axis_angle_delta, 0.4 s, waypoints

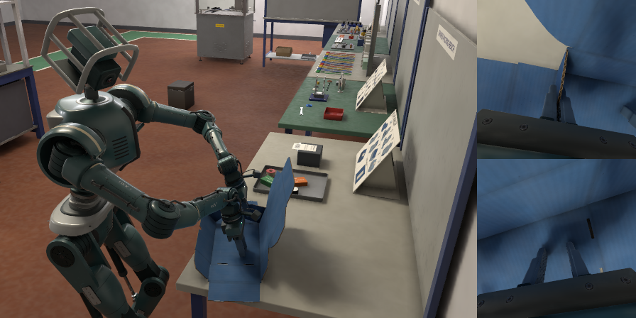R 513 -50 17, 27 1 -96, 2 -100 0, 34. L 514 130 50, 38 3 -93, 7 -100 0, 3. Base. Camera 631 -1226 903, -11 90 -42, 99 12 1

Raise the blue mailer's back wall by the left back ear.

right position: -0.1 0.1 -1.4; rotation: 0.40 0.92 -0.01 0.8; gripper: 2.6
left position: 0.1 -0.2 -1.0; rotation: -0.33 0.77 -0.55 1.4; gripper: 0.3
base: 0.0 0.0 0.0
